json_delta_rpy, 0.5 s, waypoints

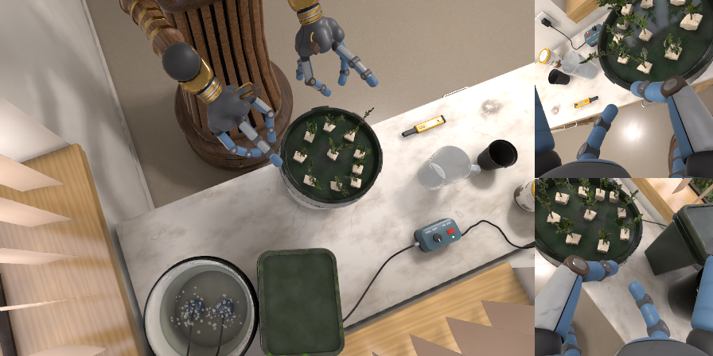R 535 -65 1032, 64 43 -64, 32 -90 -28, 30, tips 0 -25 179, 146 0 157, 0 25 179, -146 0 158. L 448 179 1031, 70 15 -69, 31 -94 11, 36, tips 0 28 179, 146 0 157, 0 -27 179, -146 0 157. Camera 840 -194 1902, -24 12 -96, 38 92 2

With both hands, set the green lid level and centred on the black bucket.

{"right": {"position": {"x": 34.2, "y": 21.8, "z": -55.8}, "rotation": {"roll": 0.0, "pitch": 0.1, "yaw": -0.5}, "thumb": {"thumb_x": 0.0, "thumb_y": 0.1, "thumb_z": 0.0}, "index": {"index_x": 0.0, "index_y": 0.0, "index_z": 0.2}, "middle": {"middle_x": 0.0, "middle_y": -0.4, "middle_z": 0.8}, "ring": {"ring_x": 0.0, "ring_y": 0.0, "ring_z": 0.2}}, "left": {"position": {"x": 19.9, "y": 3.5, "z": -54.2}, "rotation": {"roll": 1.5, "pitch": -8.3, "yaw": 0.4}, "index": {"index_x": 0.1, "index_y": 0.0, "index_z": -0.1}, "middle": {"middle_x": 0.0, "middle_y": -0.4, "middle_z": 0.2}, "ring": {"ring_x": -0.1, "ring_y": 0.0, "ring_z": -0.1}}}
